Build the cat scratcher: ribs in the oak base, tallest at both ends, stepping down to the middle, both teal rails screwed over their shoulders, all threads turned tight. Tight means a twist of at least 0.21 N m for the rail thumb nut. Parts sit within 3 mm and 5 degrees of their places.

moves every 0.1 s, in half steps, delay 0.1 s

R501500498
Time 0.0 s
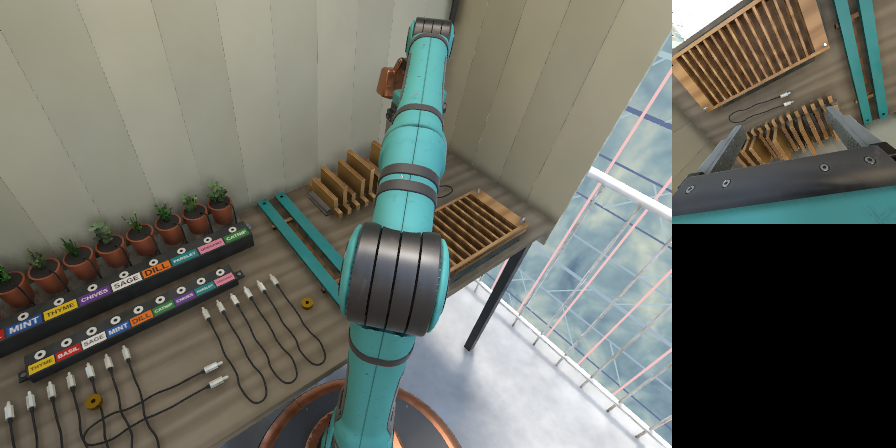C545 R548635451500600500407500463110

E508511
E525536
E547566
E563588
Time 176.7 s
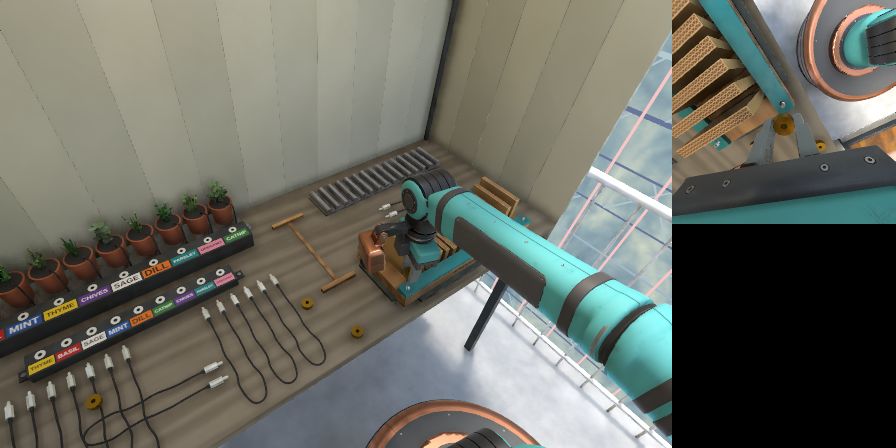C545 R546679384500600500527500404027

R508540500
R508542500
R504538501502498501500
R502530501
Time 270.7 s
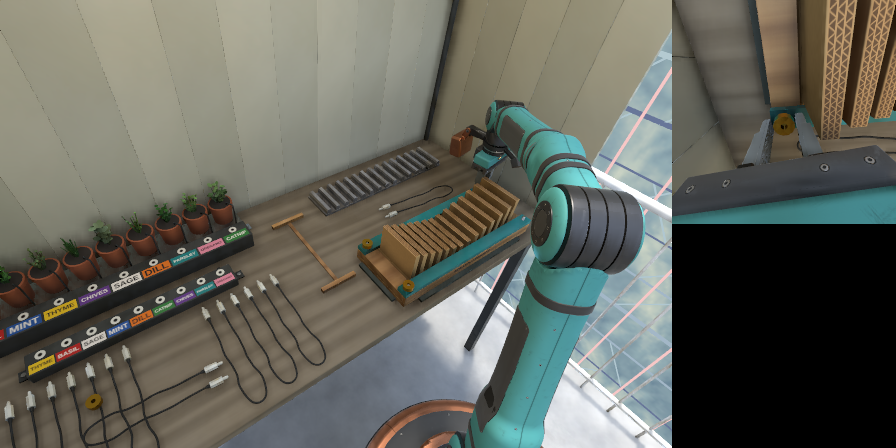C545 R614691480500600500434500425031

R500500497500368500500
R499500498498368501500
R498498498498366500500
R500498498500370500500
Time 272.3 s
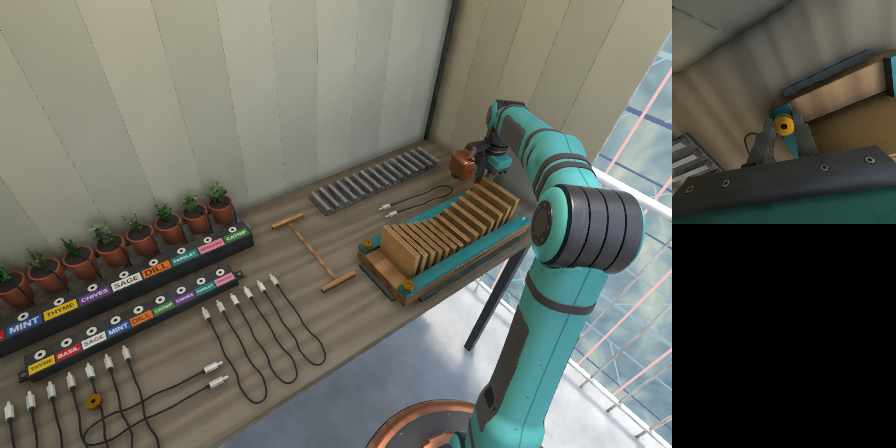C545 R614691480500600500529500404025

R500500498500632500500
R500500498500632500500
R500500498500632500500
R500500500500634500500
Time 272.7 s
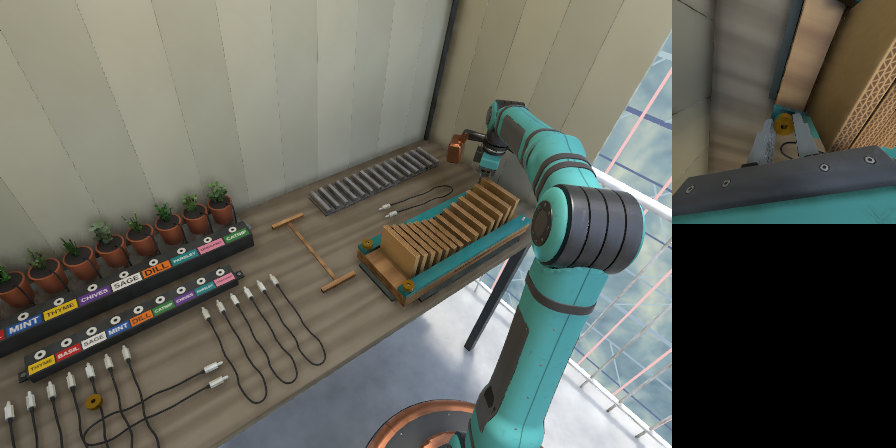C545 R614691480500600500448500414025

R500500500500634500500
R500500500500632500500
R500500500500632500500
R500500500502632501500
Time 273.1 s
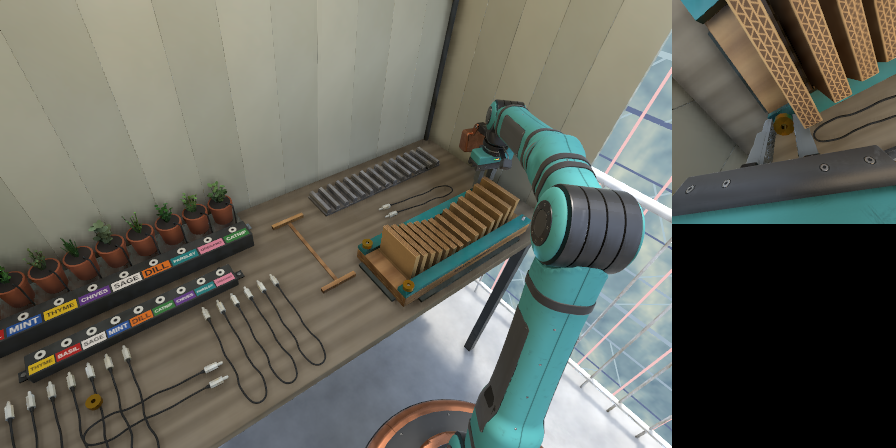C545 R614691479500600500402500481025

R500500500502632500500
R500500500502632500500
R500500500500632500500
R500500500500634500500
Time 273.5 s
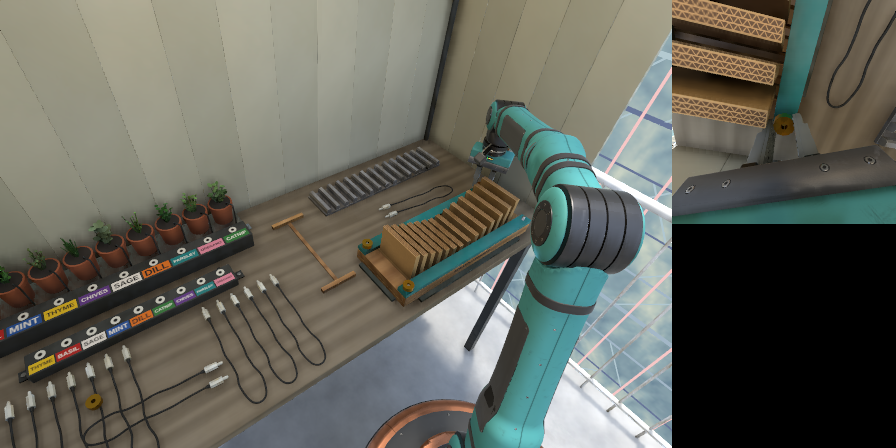C545 R614691479500600500420500559025

R501500499501634499500
R501500498501634498500
R503500499500632500500
R502500498500632500500
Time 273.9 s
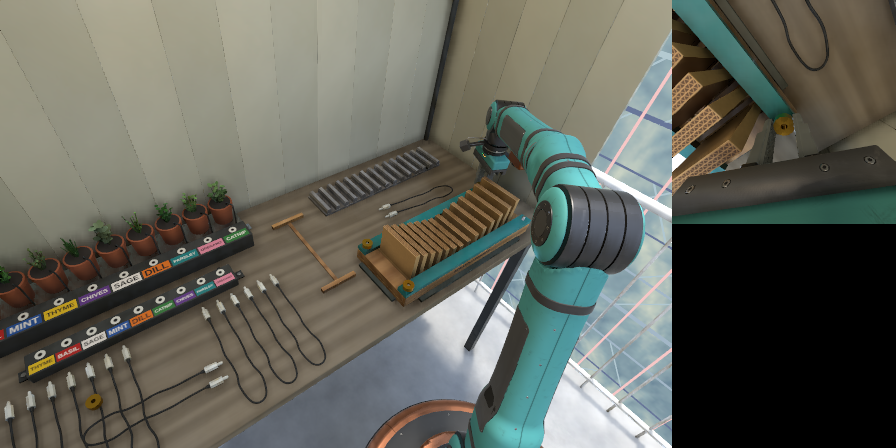C545 R614691480500600500491500600025

R502500498500632500500
R502500500500632498500
R502500499500632500500
R502500499500630500500
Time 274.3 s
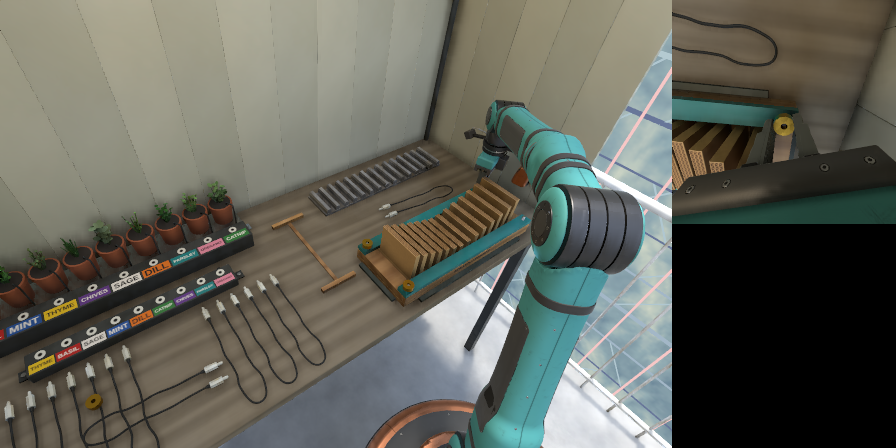C545 R614691480500600500567500574025

R501500499500616500500
R501500498500596500500
R501500498500560500500
hold
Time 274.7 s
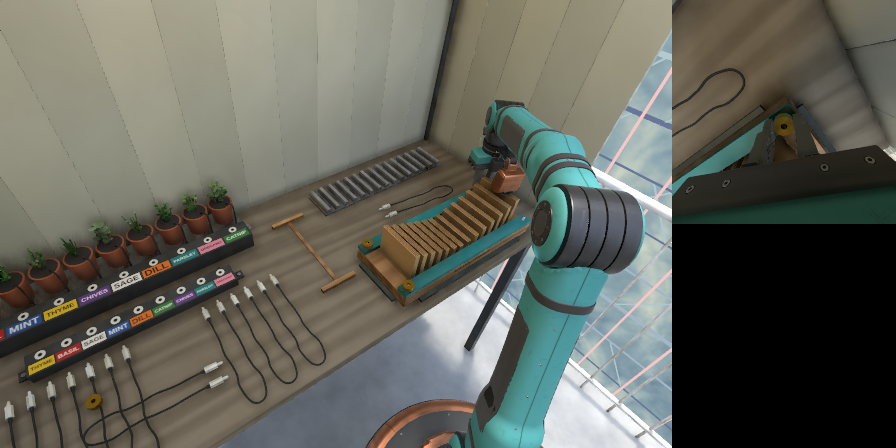C545 R614691480500600500599500514025

hold
hold
R500500498500474500510
R500500498500444500506
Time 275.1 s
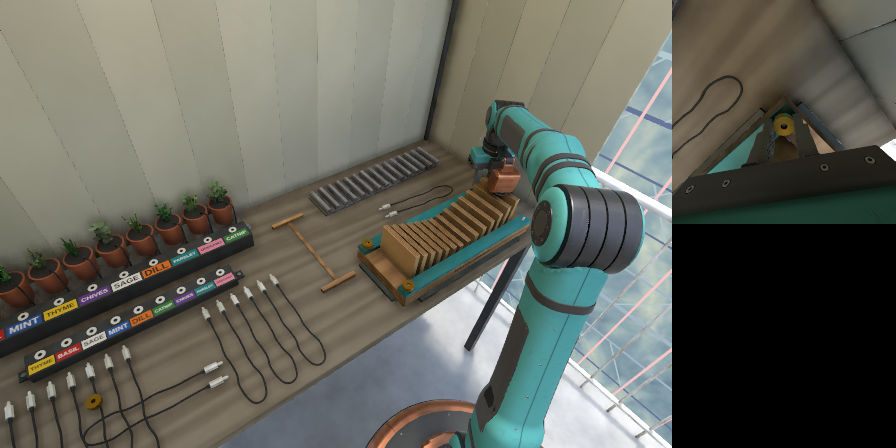C545 R614691480500600500600500508025

R500500498500408500500
R500500498500386500500
R499500497500372500500
R499500497500368500500
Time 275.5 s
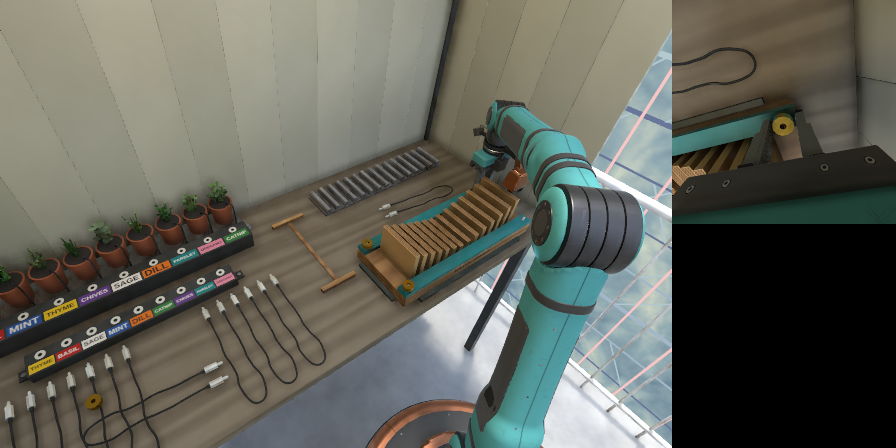C545 R614691480500600500579500561031

R499500499501368499500
R499500498502368499500
R499500498502368499500
R499498496500366500500
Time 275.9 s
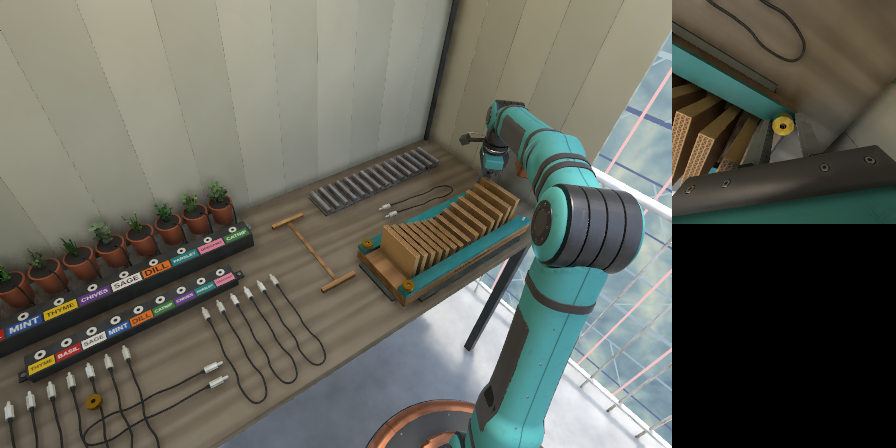C545 R614691480500600500518500598031

R500498498500368500500
R499498498500368500500
R499500497501368498500
R500500497501368498500
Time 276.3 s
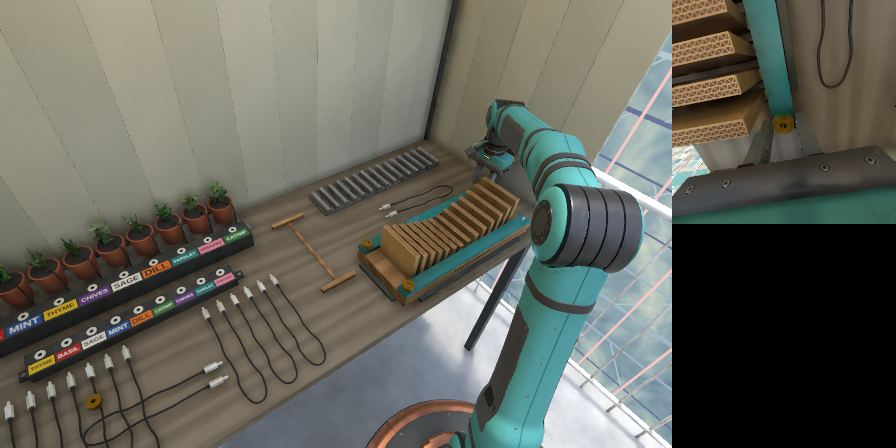C545 R614691480500600500432500573031

R500500497500368500500
R499500498501368502500
R499500498501366502500
R500500498500366500500
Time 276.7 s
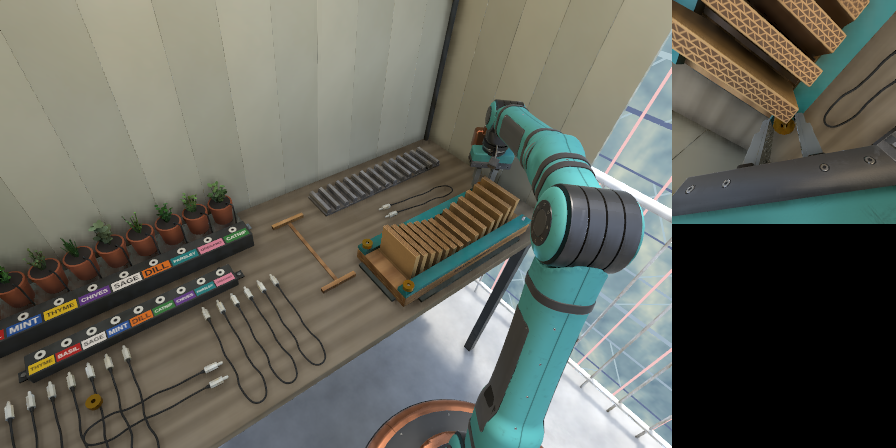C545 R614691480500600500400500499031

R500500498500368500500
R499500497500368500500
R499498497500368500500
R500498497500368500500
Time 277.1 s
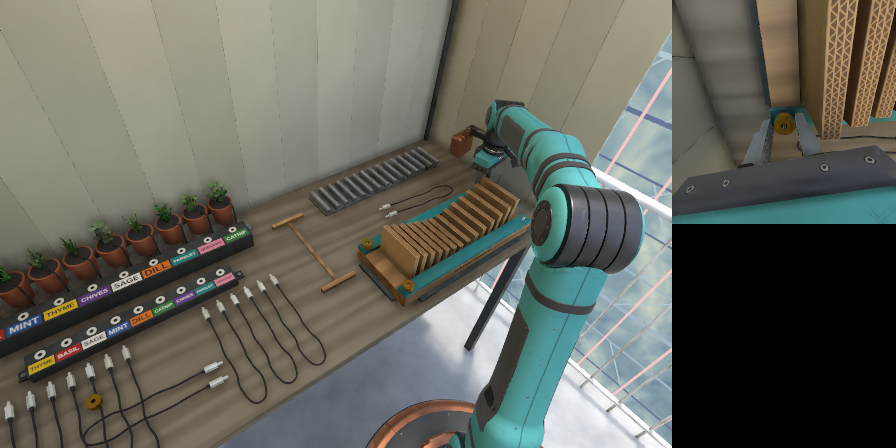C545 R614691480500600500434500425031

R499500498500368500500
R499500498500368500500
R500500498500368500500
R500498498500370500500
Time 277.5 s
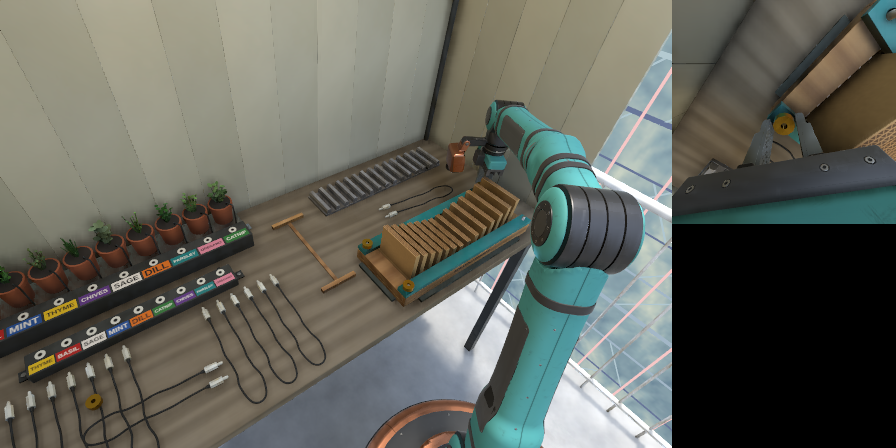C545 R614691480500600500511500401031

R500500498500384500500
R498500499500404500500
R498500499500442500500
R499500499499474499500
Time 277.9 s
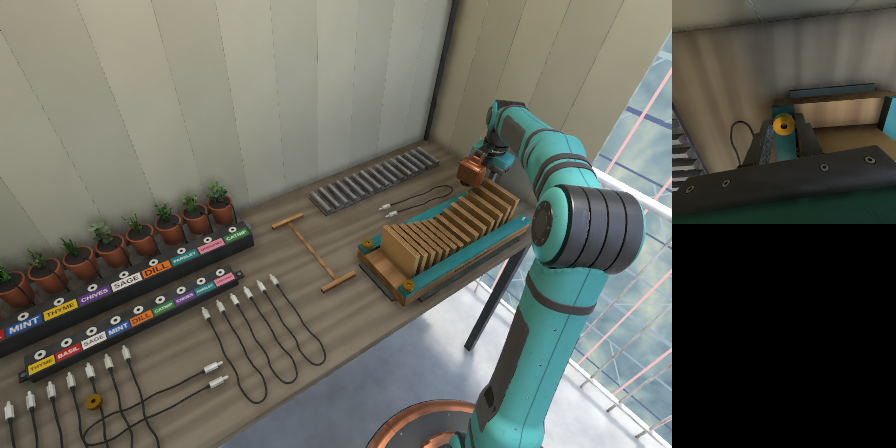C545 R614691480500600501572501431031

hold
R500500497500500500500
hold
hold
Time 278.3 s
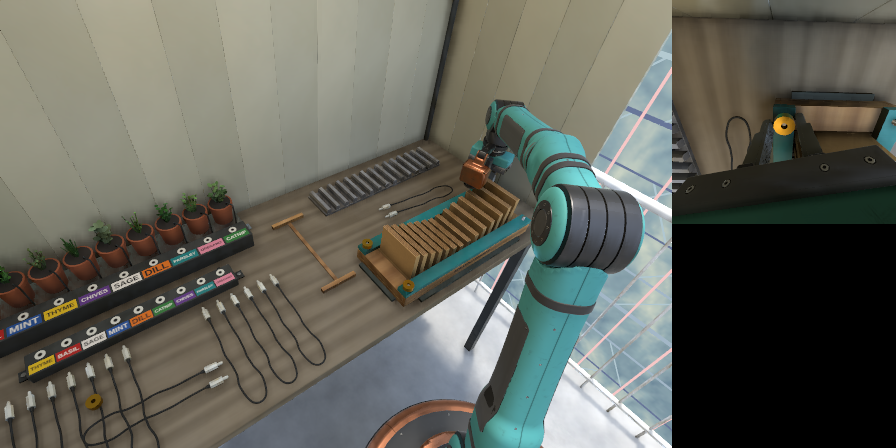C545 R614691480500600500576500435031

R499500498500526500469
R499500498500554500500
R499500499500590500500
R499500499500614500500
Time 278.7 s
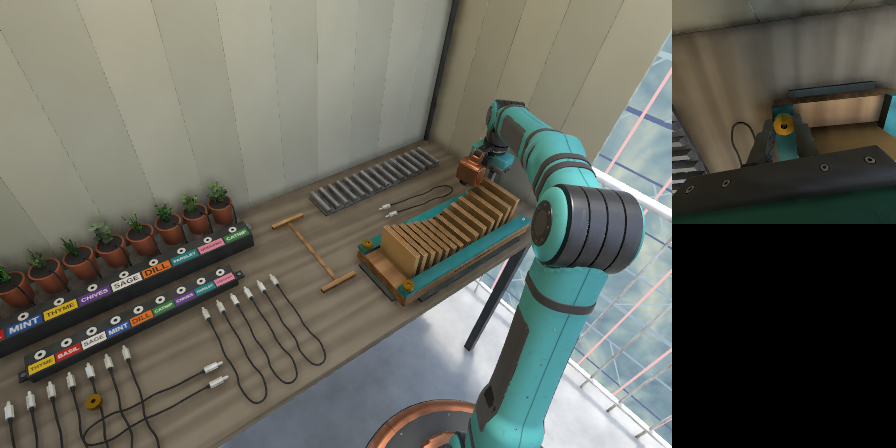C545 R614691480500600500562500421026

R498500499500628500500
R498500499500632500500
R500500498500632500500
R500500498500628500500
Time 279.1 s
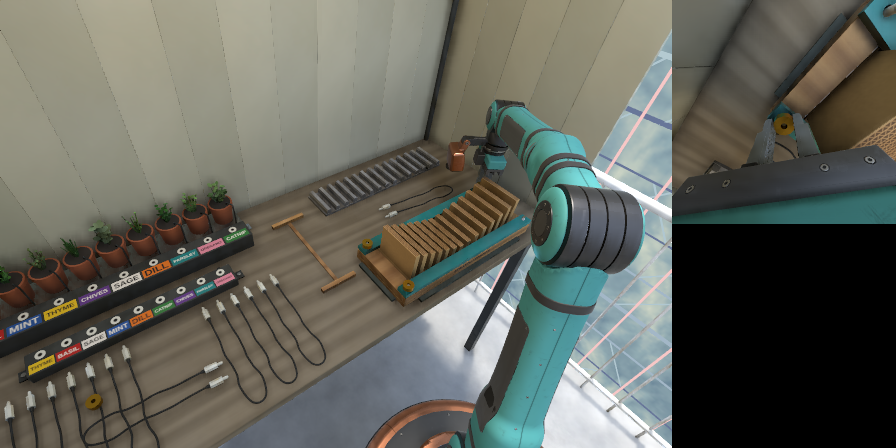C545 R614691480500600500487500401025

R500500500500602500500
R500500500500572500500
R500500500500550500500
R500500500503544500500
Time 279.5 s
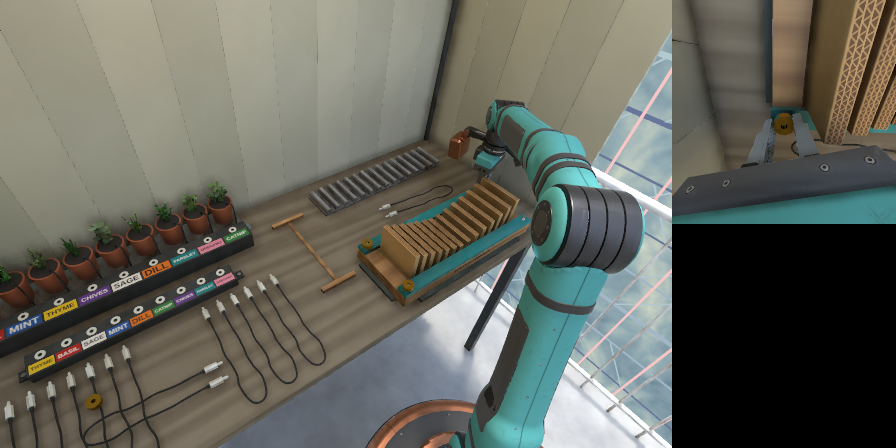C545 R614691479500600500433500425025

R500500500503544500500
R500500500500546500500
R500500500500570500500
R500500500500600500500
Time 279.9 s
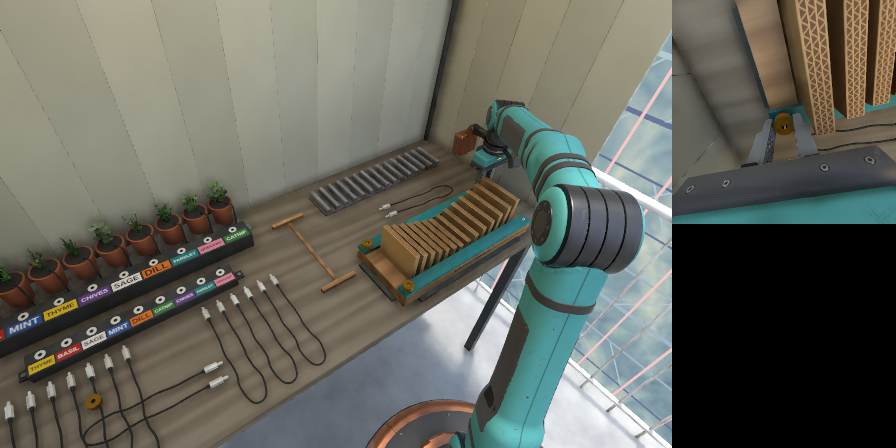C545 R614691479500600499415500448025

R500500500503624499500
R500500500503632499500
R500500500502632498500
R500500500500628500500
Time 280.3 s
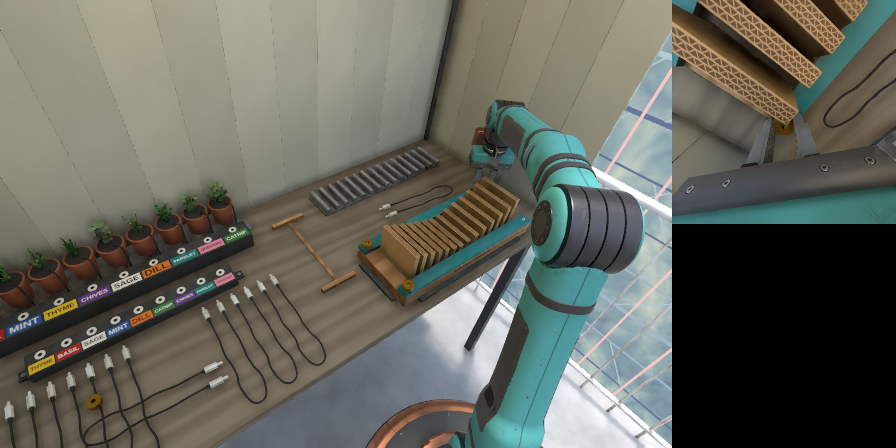C545 R614691479500600500402500520025

R500500500502604499500
R500500500502576499500
R500500500502552499500
R500500500500544500500
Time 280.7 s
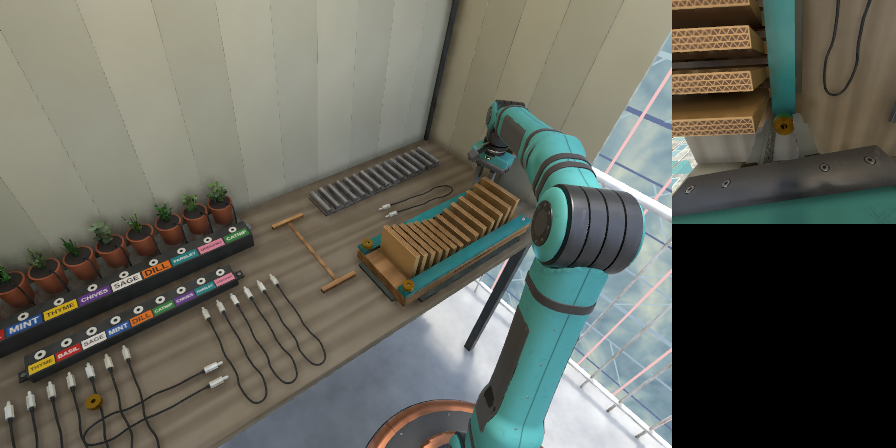C545 R614691479500600500432500573025

R500500500501542498500
R500500500501546498500
R500500500501568498500
R500500500500598500500
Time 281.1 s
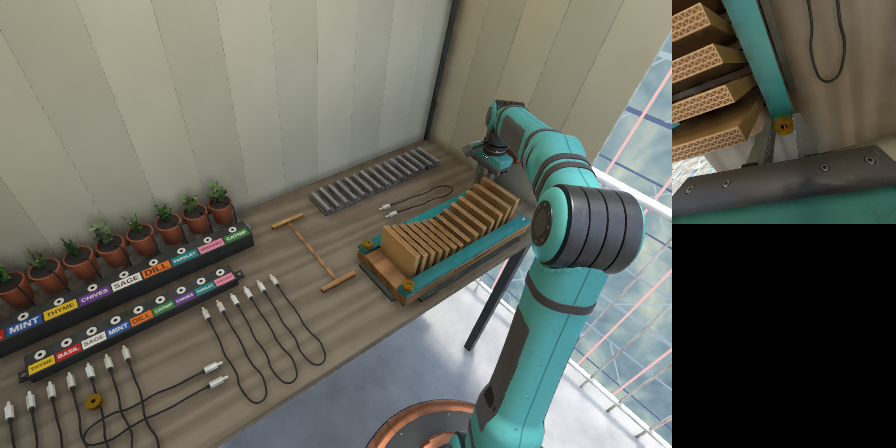C545 R614691479500600500455500589025

R500500500500622500500
R502500500500630500500
R502500500500632500500
R502500500500630500500
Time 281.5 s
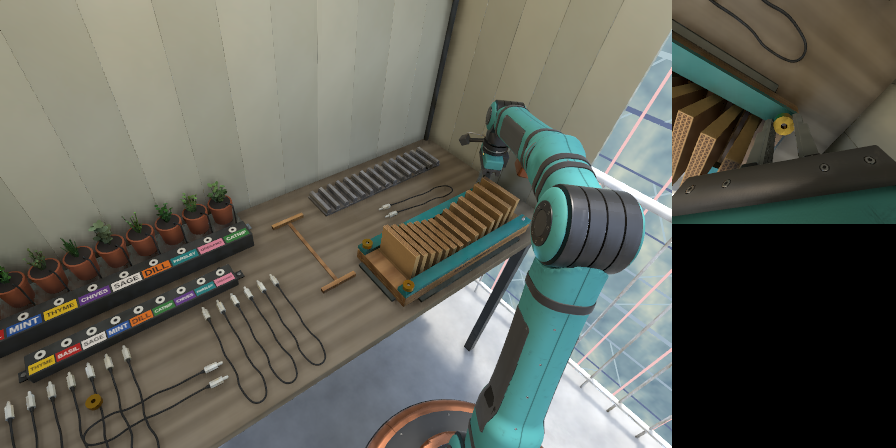C545 R614691480500600500527500596025

R502500499500608500500
R502500499500578500500
R501500499500554500500
R501500498500544500500
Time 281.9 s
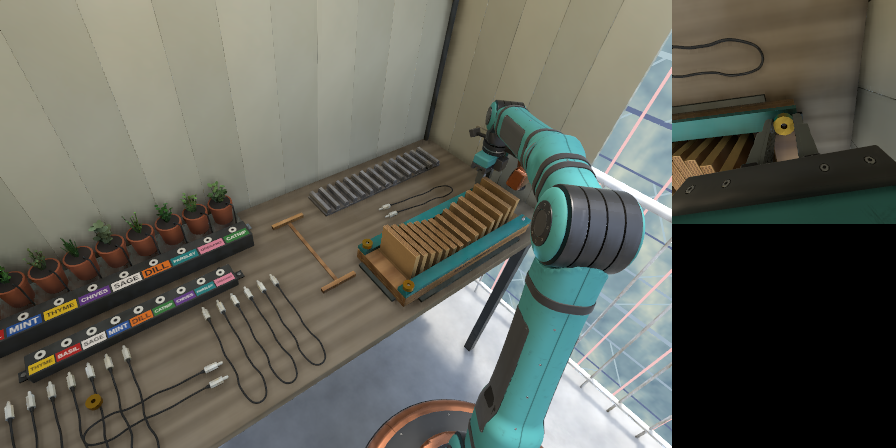C545 R614691480500600500579500562025

R501500498500542500500
R501500498500542500500
R501500498500554500500
R501500498500566500500
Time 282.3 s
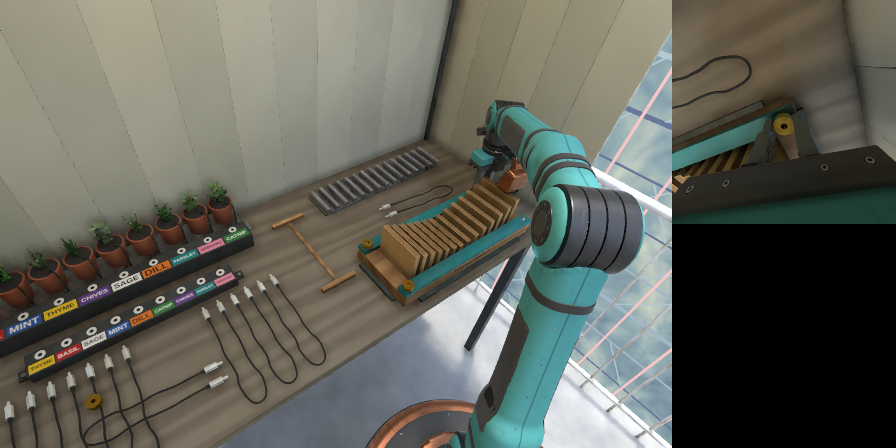C545 R614691480500600500591500541025

R501500498500558500500
R500500498500534500500
hold
hold
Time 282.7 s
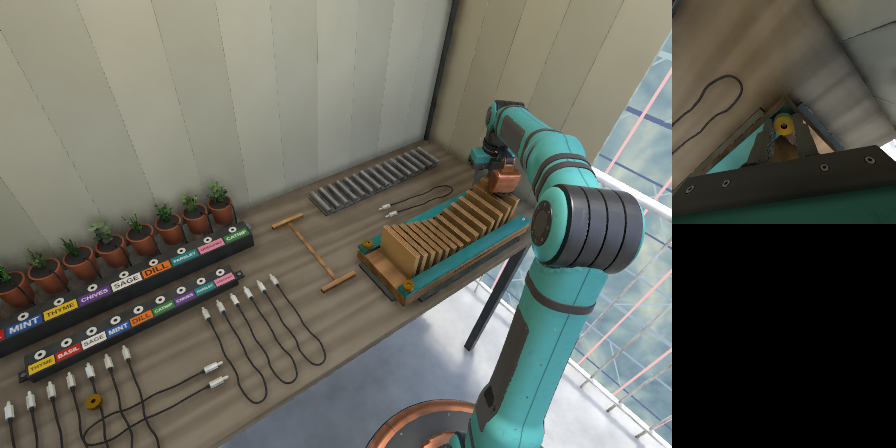C545 R614691480500600500600500508025

hold
R500500498500474500510
R500500498500444500506
R500500498500408500500
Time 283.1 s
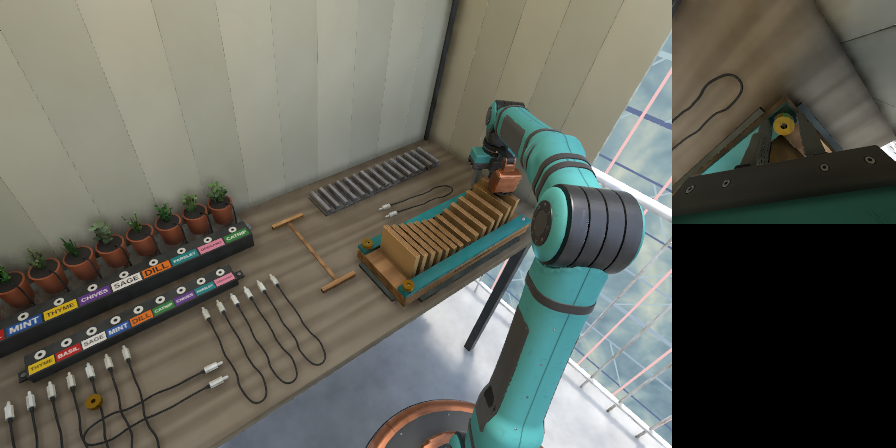C545 R614691480500600500599500516035

R498500498500386500500
R499500497500372500500
R499500497500368500500
R499498499501368499500
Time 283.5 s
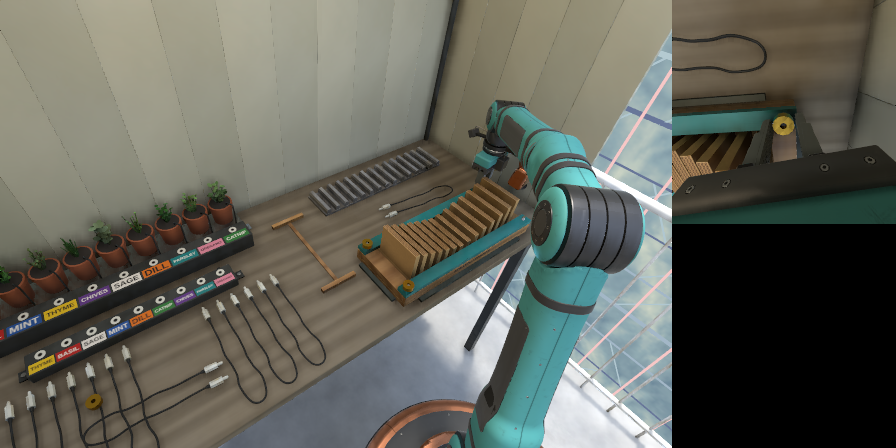C545 R614691480500600500565500576031

R499498498502368499500
R499498498502368499500
R500500498500366500500
R500500498500368500500
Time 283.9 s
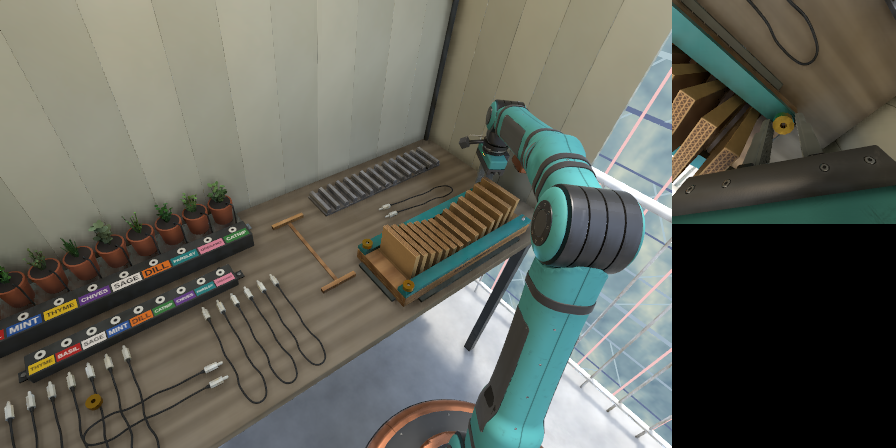C545 R614691480500600500487500599031

R499500498500368500500
R499500497500368500500
R500500497500368500500
R500500497500368500500
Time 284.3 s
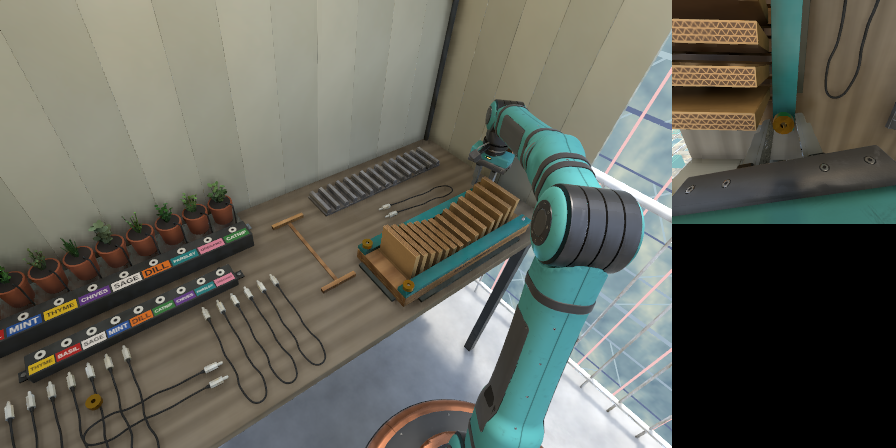C545 R614691480500600500418500557031

R501500497503368501500
R499500498503366501500
R500500498500366500500
R498498498500368500500
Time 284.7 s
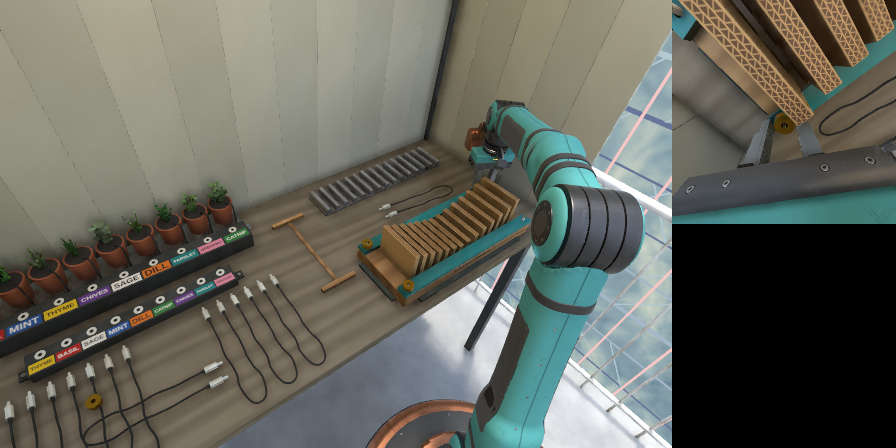C545 R614691480500600500403500477031

R499498497500368500500
R499498497500368500500
R500500497500368500500
R499500498500368500500
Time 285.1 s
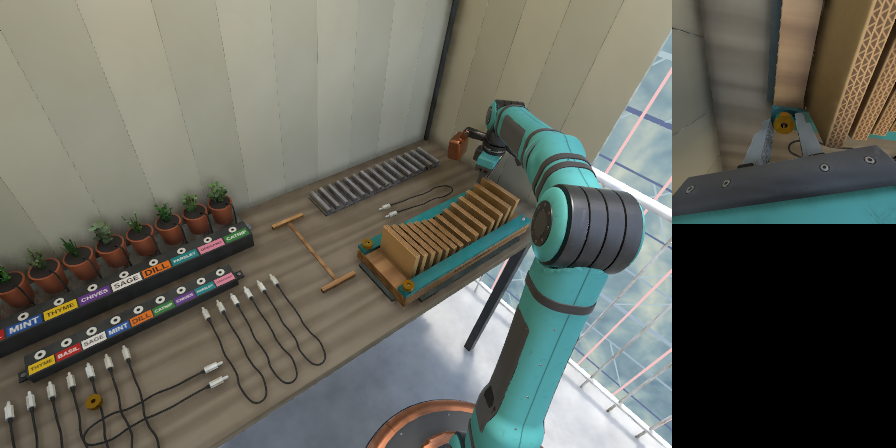C545 R614691480500600500451500413031

R499500498500368500500
R500500500500368500500
R500500498500370500500
R500500498500384500500
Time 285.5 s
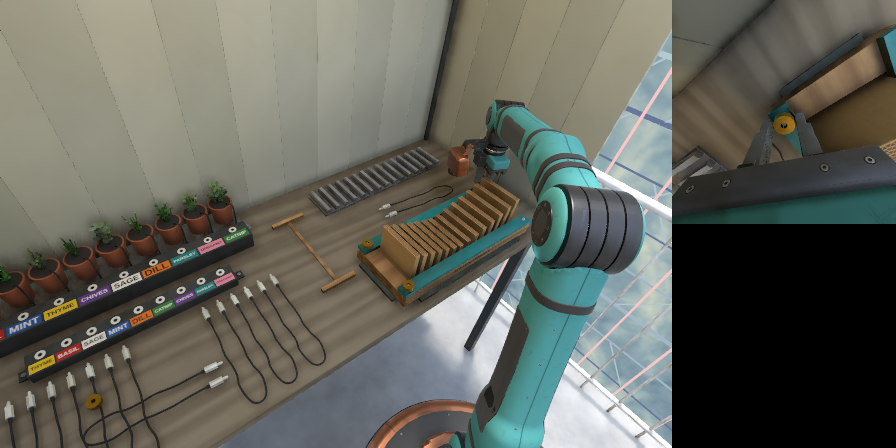C545 R614691480500600500531500405031

R499500497500404500500
R498500499500442500500
R499500499499474499500
hold
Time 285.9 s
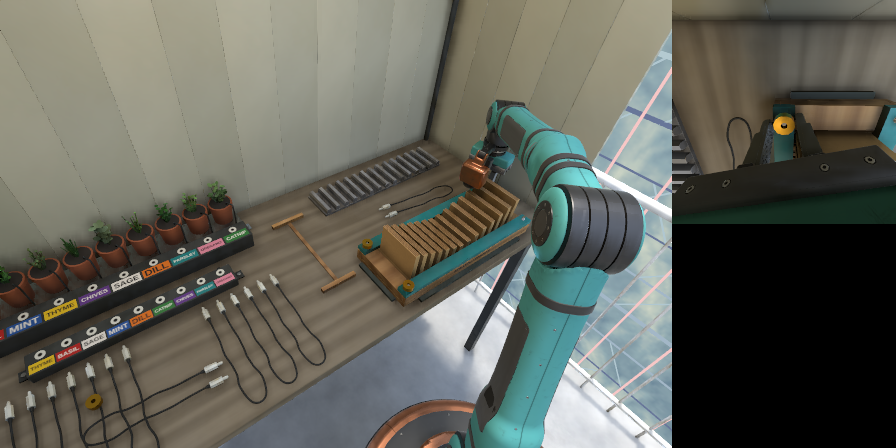C545 R614691480500600500576501435031

hold
R500500497500500500500
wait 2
R499500498500526500469
R499500498500556500500
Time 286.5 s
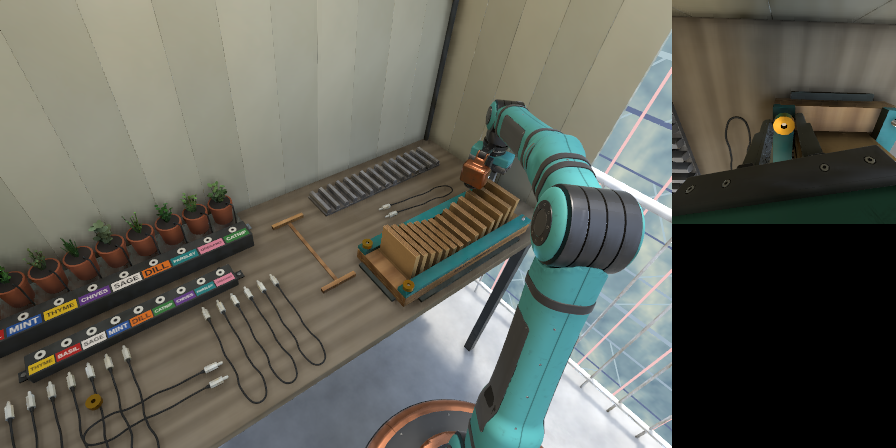C545 R614691480500600500576500435031

R499500499500592500500
R499500499501614501500
R499500497502628501500
R499500497500632500500
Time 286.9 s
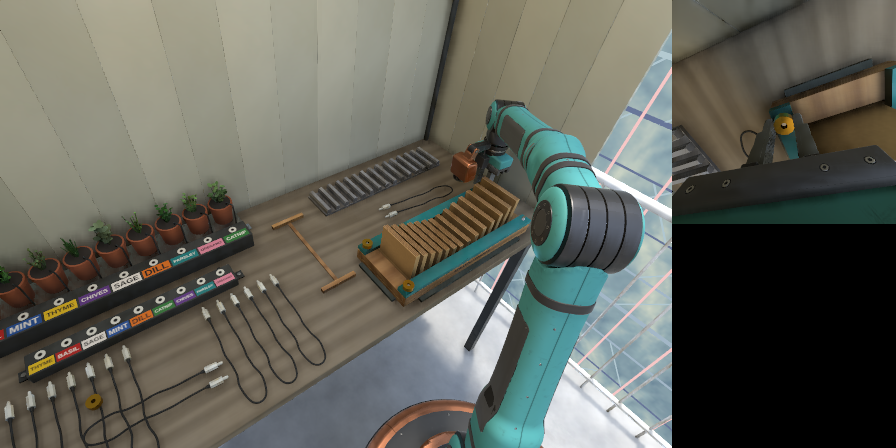C545 R614691480500600500538500407025

R498500498500632500500
R500500498500626500500
R500500500502602500500
R500500500502572499500
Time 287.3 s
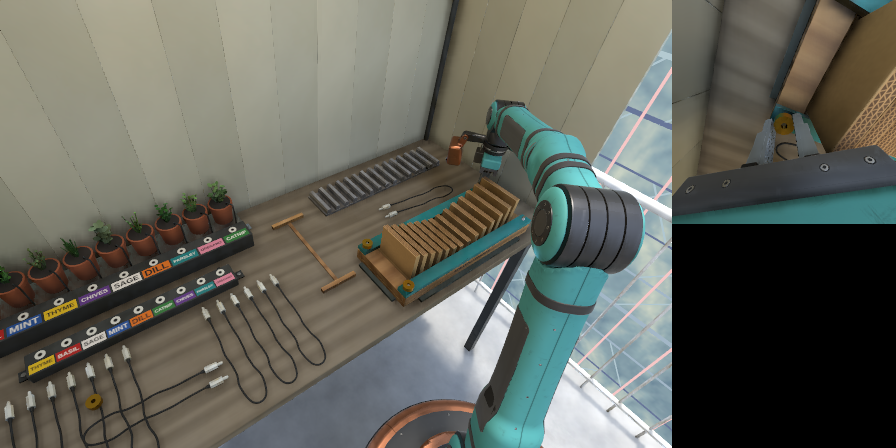C545 R614691479500600500458500409025

R500500500502550499500
R500500500500544500500
R500500500500544500500
R500500500501546499500
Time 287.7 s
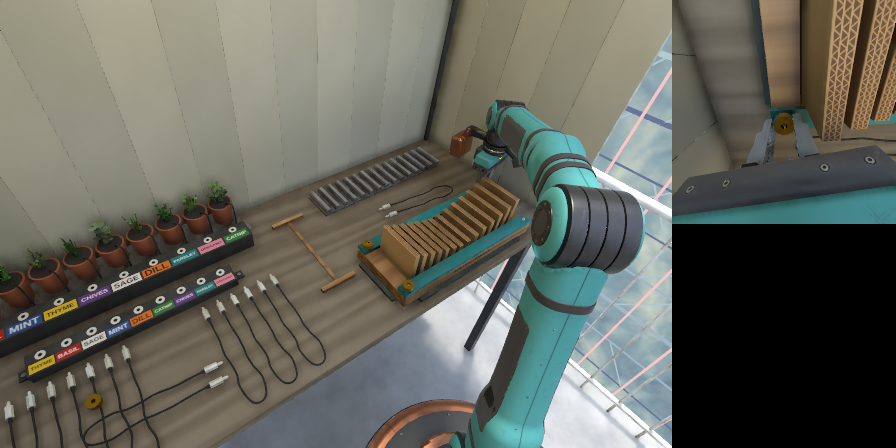C545 R614691479500600500426500433025

R500500500501570498500
R500500500501600498500
R500500500501624498500
R500500500501628498500
